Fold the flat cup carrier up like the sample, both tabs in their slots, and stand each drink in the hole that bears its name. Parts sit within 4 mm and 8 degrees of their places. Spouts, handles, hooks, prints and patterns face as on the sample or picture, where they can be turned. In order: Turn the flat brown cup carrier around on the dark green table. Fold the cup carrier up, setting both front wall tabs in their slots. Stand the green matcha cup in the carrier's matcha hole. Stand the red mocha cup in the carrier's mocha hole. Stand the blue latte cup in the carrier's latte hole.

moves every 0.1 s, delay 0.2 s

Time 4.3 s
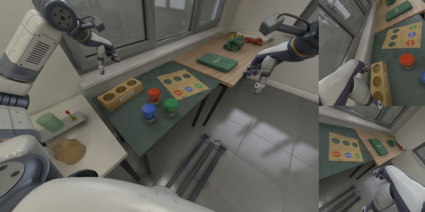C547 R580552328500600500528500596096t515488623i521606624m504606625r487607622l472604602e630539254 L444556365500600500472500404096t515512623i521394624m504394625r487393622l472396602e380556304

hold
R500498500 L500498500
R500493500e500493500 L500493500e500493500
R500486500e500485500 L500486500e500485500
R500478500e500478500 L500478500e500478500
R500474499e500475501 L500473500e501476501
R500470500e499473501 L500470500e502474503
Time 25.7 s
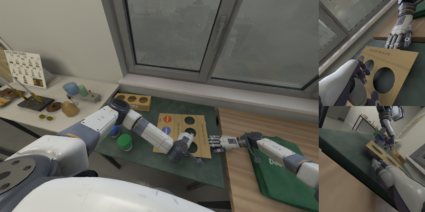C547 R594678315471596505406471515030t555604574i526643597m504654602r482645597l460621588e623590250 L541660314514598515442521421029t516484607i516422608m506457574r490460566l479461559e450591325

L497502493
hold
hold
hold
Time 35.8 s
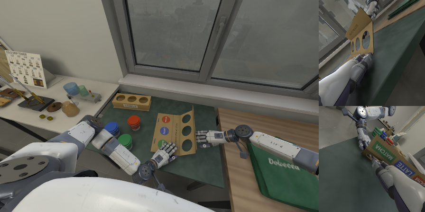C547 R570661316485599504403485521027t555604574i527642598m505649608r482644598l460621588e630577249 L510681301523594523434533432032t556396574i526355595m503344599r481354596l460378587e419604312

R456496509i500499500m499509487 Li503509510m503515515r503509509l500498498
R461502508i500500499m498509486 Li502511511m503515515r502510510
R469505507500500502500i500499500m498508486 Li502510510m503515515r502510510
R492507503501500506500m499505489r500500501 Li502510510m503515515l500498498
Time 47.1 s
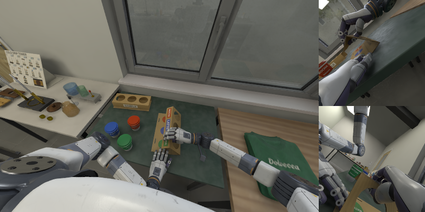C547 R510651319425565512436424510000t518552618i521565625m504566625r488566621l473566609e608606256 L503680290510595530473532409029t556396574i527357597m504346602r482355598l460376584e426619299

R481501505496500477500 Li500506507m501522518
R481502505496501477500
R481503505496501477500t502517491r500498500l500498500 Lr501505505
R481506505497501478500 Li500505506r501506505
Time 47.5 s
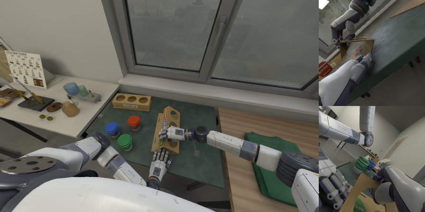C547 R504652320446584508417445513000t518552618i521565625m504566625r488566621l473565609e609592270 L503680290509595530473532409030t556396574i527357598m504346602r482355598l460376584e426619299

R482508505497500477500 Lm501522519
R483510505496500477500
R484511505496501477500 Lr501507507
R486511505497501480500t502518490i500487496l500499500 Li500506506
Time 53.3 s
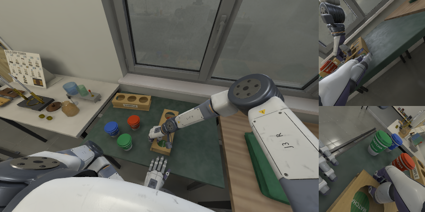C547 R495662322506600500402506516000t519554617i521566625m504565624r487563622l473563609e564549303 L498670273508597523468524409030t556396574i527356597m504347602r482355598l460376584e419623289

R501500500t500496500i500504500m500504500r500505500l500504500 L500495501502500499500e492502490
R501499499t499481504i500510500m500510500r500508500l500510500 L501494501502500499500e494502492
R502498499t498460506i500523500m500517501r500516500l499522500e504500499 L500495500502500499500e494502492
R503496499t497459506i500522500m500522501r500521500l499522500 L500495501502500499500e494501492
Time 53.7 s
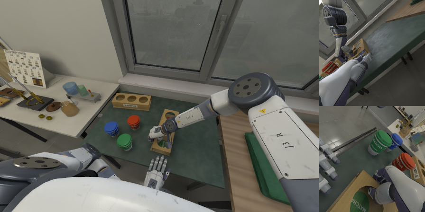C547 R495661322507600499402507516004t518550618i521570625m504568625r487567622l473566609e563548303 L498668274509596525468527409030t556396574i527356597m504347602r482355598l460376584e418623286

R504493500t498471503i500512500m500515500l500515499 L500496501502500499500e494501492
R504489499t499486501r500511499 L500495501502500499500e495501491
R504486499i500499500l501503499e510490498 L500495501503500499500e495502491
R505480499t500497500r500502500e513487497 L500495500e495502491
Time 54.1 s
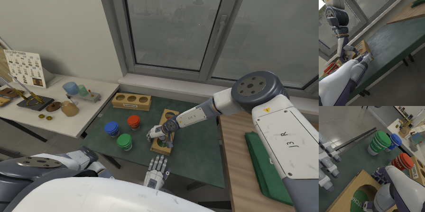C547 R496659322507600499402508516069t516507625i521592626m504590625r487588622l472589609e565546302 L498666274510596528468529410030t556396574i527356597m504347602r482355598l460376584e415624283

R506474499e516483495 L501495500502500499500e496502491
R508465499e519477493 L501495500502500499500e495501491
R511460499e524474490 L500494501503500499500e495500491
R522461501500502501500 L501488506505501498500e493499493
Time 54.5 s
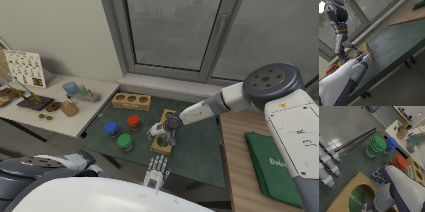C548 R498650321507600499402507516073t515503625i521591626m504591625r487591622l473593608e569541301 L499663274512595530469532411030t556396574i527356597m504347602r482355598l460376584e413624280

R534466502501505503500 L504482513507503498500e494497501
R547476505501507504500 L510482527506509498500e493489519
R553484506501508505500 L516486541503514499500e491479536
R556490507501509505500 L518489551501517500500e487470545
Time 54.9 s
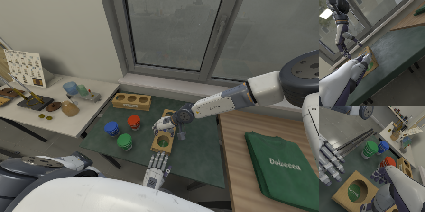C547 R508636322505600500402505520073t515503625i521591626m504591625r487591622l473593608e582531296 L500658278514592536467539414030t556396574i526356597m504347602r482355598l460376584e411624278

R556491507501510505500 L516489552500518500500e485463545
R556490506501510504500 L508485547499518501500e479457540
R556490505502509504500 L498481541497519501500e471450534
R556490505502509505500 L485475533496519503500e462442525
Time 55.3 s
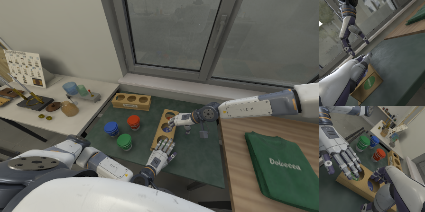C548 R529631324498600502405498532073t515503625i521591626m504591625r487591622l473593608e604532284 L506654296522591534448540424030t556396574i526356597m504347602r482355598l460376584e407614292

R556491506502509505500 L475472525496519504500e458436515
R555490507501509505500 L469469518495518505500
R552491506501509504500 L467470515495517505500
R544492504501507504500 L470474512495514504500
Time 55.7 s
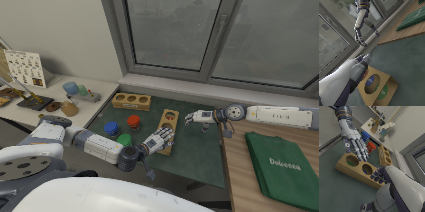C548 R553627327492600505411490545073t515503625i521591626m504591625r487591622l473593608e626541262 L499643309525594521427533440030t556396574i526356597m504347602r482355598l460376584e390586304

R533494503501505503500 L478480508497511503500
R518497502 L488489504498506502500
R507499502500502500500 L495496502
L499500501
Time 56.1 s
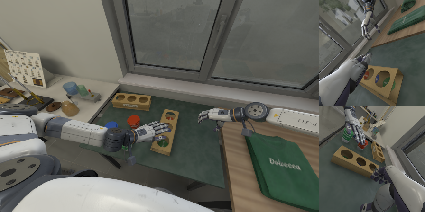C547 R566624328488599507415486551073t515503625i521591626m504591625r487591622l473593608e632545253 L490634312523596514417527451030t556396574i526356597m504347602r482355598l460376584e380571300

hold
hold
hold
hold
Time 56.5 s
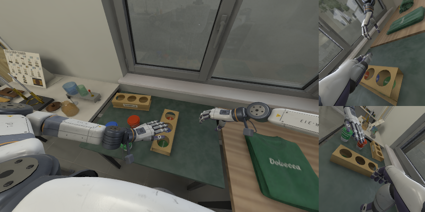C547 R567624328488599507416486552073t515503625i521591626m504591625r487591622l473593608e632545251 L489634312523596513417526451030t556396574i526356597m504347602r482355598l460376584e379569299

R499500500
R499499499 L500500499
hold
hold
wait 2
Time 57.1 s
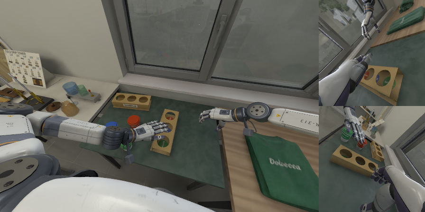C547 R567624328488599507416486552073t515503625i521591626m504591625r487591622l473593608e632544251 L489634312523596513417526451030t556396574i526356597m504347602r482355598l460376584e379569299

Lt510507504i500505505m501502502r500501501
Lt523532520i499516515m501512510r501523517l501509508
Lt514562538i498524520m502529519r504575518l506543520
Lt480586546i498530521m502535519r507598482l515576501
Lt441586531m501533512r507575453l516572468
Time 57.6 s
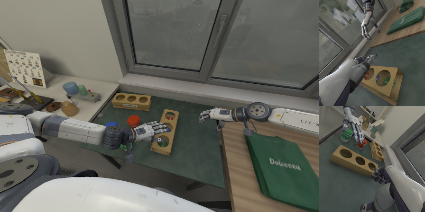C547 R567624328488599507416486552073t515503625i521591626m504591625r487591622l473593608e632544251 L489634312523596513417526451038t573413585i526366607m505355609r483369610l461382591e379569299

Lt449555513i499514507r504530453l505540457
Lt466530499l506509472
Lt487511497r500500492l504500490
L498500501l502500496
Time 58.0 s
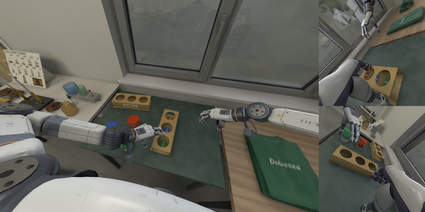C547 R567624328488599507416486552073t515503625i521591626m504591625r487591622l473593608e632544251 L489634312523596513417526451096t524505625i524393624m506392625r490460571l476462566e379569299

L488500502499503502500
L476500504498506505500
L464500505497509507500
L458500506497510508500
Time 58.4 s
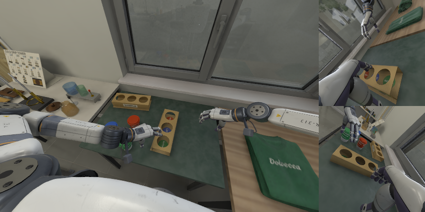C548 R567624328488599507416486552073t515503625i521591626m504591625r487591622l473593608e632544251 L487634312521597512415525453096t515512623i524394624m506393625r490460566l479461560e378568298

L457500507497510507500
L460499506497510507500
L462500506497510507500
L459500506497511508500
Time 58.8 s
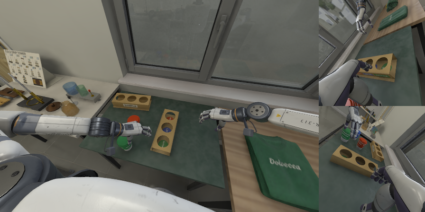C547 R567624328488599507416486552073t515503625i521591626m504591625r487591622l473593608e632544251 L471634315513599506408514463096t515512623i524394624m506393625r490460566l479461560e370557287

L455502506497512508500
L460505505497511507500
L472509503498508505500
L486509501
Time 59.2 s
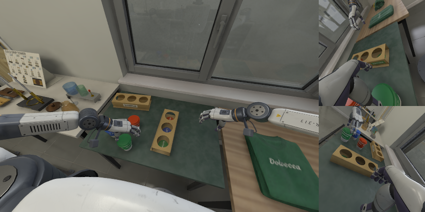C547 R567624328488599507416486552073t515503625i521591626m504591625r487591622l473593608e632544251 L454635317503600502403504476096t515512623i524394624m506393625r490460566l479461560e365554276

L495506500499502501500
hold
R500500500
hold
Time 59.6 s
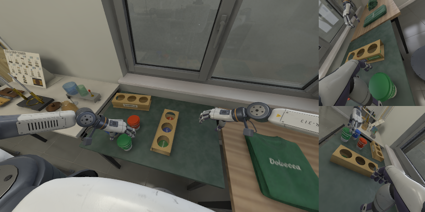C547 R567624328488599507416486552073t515503625i521591626m504591625r487591622l473593608e632544251 L448637317500600500402500482096t515512623i524394624m506393625r490460566l479461560e364553273

L500502500
L500508500
L499515500
L499519500
L499520499
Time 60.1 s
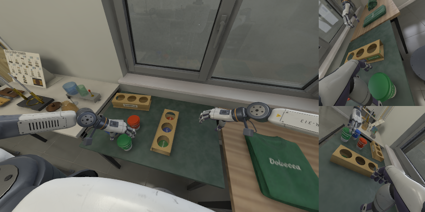C547 R567624328488599507416486552073t515503625i521591626m504591625r487591622l473593608e632544251 L448638317500600500402500482096t515512623i524394624m506393625r490460566l479461560e365554274

L500519499
L500516499
L500509500
hold
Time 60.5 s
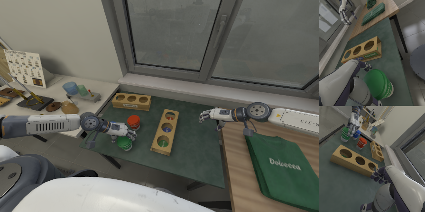C547 R567624328488599507416486552073t515503625i521591626m504591625r487591622l473593608e632544251 L448647317500600500402500482096t515512623i524394624m506393625r490460566l479461560e366555279

hold
hold
hold
L500500500t500495501i500505501m500505500
hold
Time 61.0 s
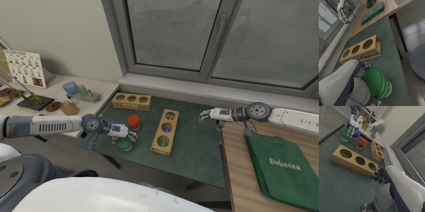C547 R567624328488599507416486552073t515503625i521591626m504591625r487591622l473593608e632544251 L448648317500600500402500482096t515512623i524395624m506393625r490460566l479461560e366555279

Lt500492501i500506501m500505500
Lt500493501i500505500m500505500
Lt500494500i500504500m500505500
Lt500495500i500504500m500505500
Lt500496500i500504500m500505500
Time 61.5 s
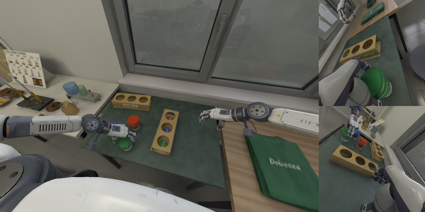C547 R567624328488599507416486552073t515503625i521591626m504591625r487591622l473593608e632544251 L448648317500600500402500482088t515504624i524402626m506399625r490460566l479461560e366555279

Lt500495500i500504500m500505500
Lt500495500i500504500m500505500
Lt500501500i500498500m500505500
Lm500505500
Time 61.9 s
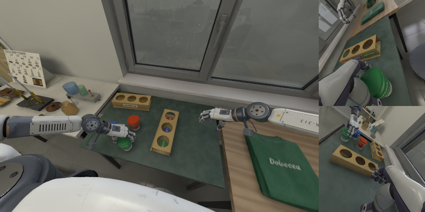C547 R567624328488599507416486552073t515503625i521591626m504591625r487591622l473593608e632544251 L448648317500600500402500482077t515498624i524407626m506406625r490460566l479461560e366555279

Lm500505500
Lm500501500
Lt500494500i500502500m500502499
Lt500488501i500505501m500504500r500500497l501499498
Lt500484500i500507500m500507499
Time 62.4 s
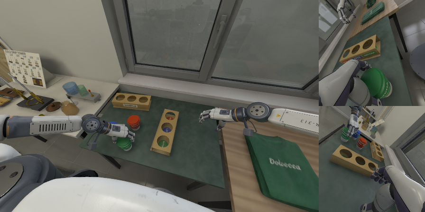C547 R567624328488599507416486552073t515503625i521591626m504591625r487591622l473593608e632544251 L448648317500600500402500482075t515499624i524405626m506411625r490460566l479461560e366555279

L501497500m500508499r500500497l501500497
L503488500t500487500i500507500m500509499r500500497l501500497
L507477500m500510499
L514468501r500500497l500500498
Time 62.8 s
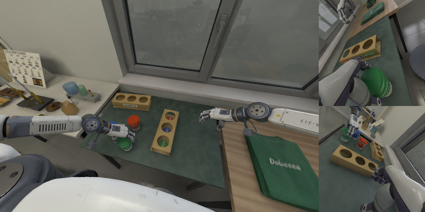C548 R567624328488599507416486552073t515503625i521591626m504591625r487591622l473593608e632544251 L448648317500600500402500482070t515495625i524408625m506411625r490460563l479461557e366555279

L523464501i499505501r500500497l500500498
L531464501
L537468502500502500500r500499497l500499498
L544476502500503500500
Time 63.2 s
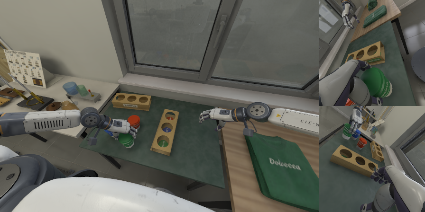C547 R567624328488599507416486552073t515503625i521591626m504591625r487591622l473593608e632544252 L456634317500600500402500482070t515495625i524408626m506412625r490460559l479461554e366554279

L549484502500505500500
L553492501500505500500m500509499r499499499l500499499e532504555
L556496502500506500500
L556499502500506500500
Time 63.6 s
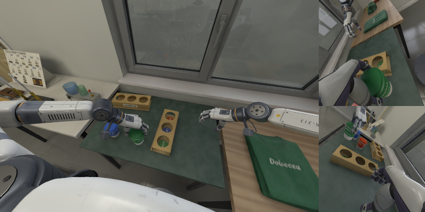C547 R567624328488599507416486552073t515503625i521591626m504591625r487591622l473593608e632544251 L472627318500600500401500487070t515495625i523408626m506412625r490459557l479460552e371555290

L555501502500506499500r500498499l500499499
L550505501500505499500
L543508501500504499500
L532510501e533507523
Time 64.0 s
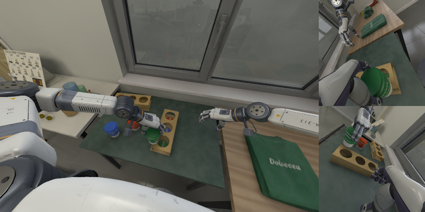C548 R567624328488599507416486552073t515503625i521591626m504591625r487591622l473593608e632544251 L493627318500600500400500494070t515495625i523408626m506412625r490458556l478458551e387558311

L522509501
L511505500
hold
hold
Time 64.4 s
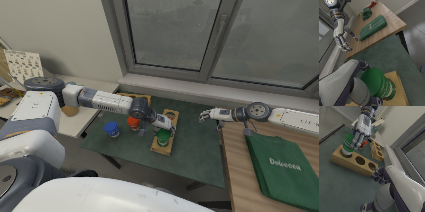C548 R567624328488599507416486552073t515503625i521591626m504591625r487591622l473593608e632544251 L505631319500600499400500497070t515495625i523408626m506412625r490457556l478458551e402561322

hold
hold
hold
L498510502
L497520503
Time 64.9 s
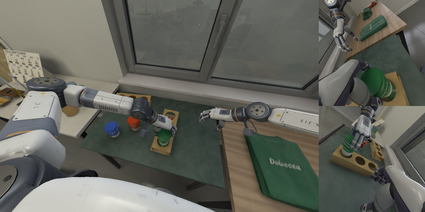C548 R567624328488599507416486552073t515503625i521591626m504591625r487591622l473593608e632544251 L505631319500600499400500497070t515495625i523408626m506412625r490457556l478458551e402561322

L497527502
L500527501
L500525500
R500500500 L500523499
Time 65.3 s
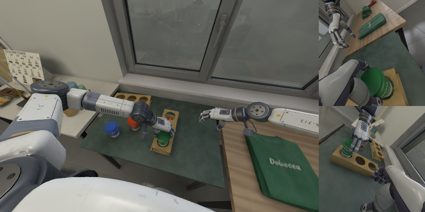C548 R567624328488599507416486552073t515503625i521591626m504591625r487591622l473593608e632544251 L505640319500600499400500497070t515495625i523408626m506412625r490457556l478458551e402566322

L500517499
L500512500
L500506500
hold
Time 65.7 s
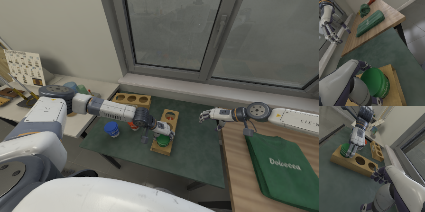C547 R567624328488599507416486552073t515503625i521591626m504591625r487591622l473593608e632544251 L505647319500600499400500497070t515495625i523408626m506412625r490457556l478458551e403570321

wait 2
L500503501500500501500t500490500i500504500m500507499
Lt500497500i500501500m500502500
Lt500501500i500499500m500499500
L499502500t500503500i500496500m500496500
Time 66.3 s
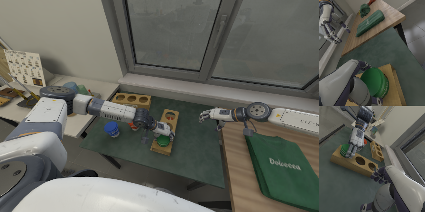C547 R567624328488599507416486552073t515503625i521591626m504591625r487591622l473593608e632544252 L505648320501600500400501497070t515495624i523409626m506412625r490457556l478458551e404570322

L499500500t500504500i500495500m500495500
L500496500t500514499i500487498m500482500r500502503l501502504
L500485500t500515498i500488498m500485500r500503504l500501503
L500475500t500510499i500493499r500502507l501502506
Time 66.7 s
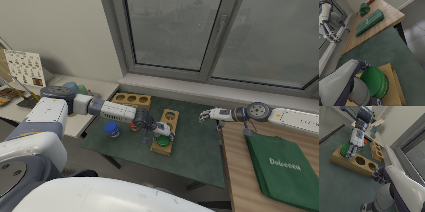C548 R567624328488599507416486552073t515503625i521591626m504591625r487591622l473593608e632544251 L505648319500600500400500497079t515500624i524404625m506407625r490457556l478458551e404570321

L499467501r500500504l500501503e494479501
L495466503r500500503l500500503
L481473513500498500500r500500502l500500502
L466485522500497500500r500500502
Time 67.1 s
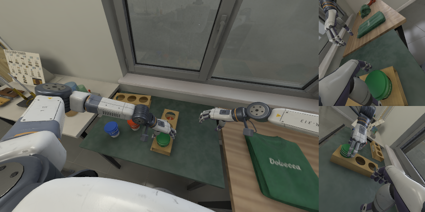C547 R567624328488599507416486552073t515503625i521591626m504591625r487591622l473593608e632544251 L504640320500600500400500497096t515513623i524394624m506394625r490459562l478460556e402566322

L456496530500496500500r500500502
L453500532500496500500r500500502l501500501
L453502532500496500500
L453502532500495500500
